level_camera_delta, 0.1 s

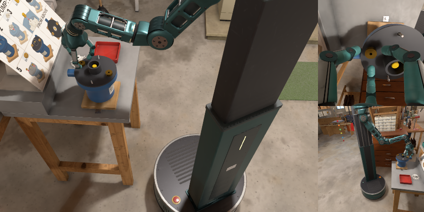R -313 850 854, 0 100 0, 85 0 -52, 49, tips 0 -33 153, 28 16 153, -28 16 153. Base. Camera 1050, 0 81 59, 100 0 0

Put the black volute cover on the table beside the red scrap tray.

R510483495500512500519t500491500i508505500m492505500 B500500500
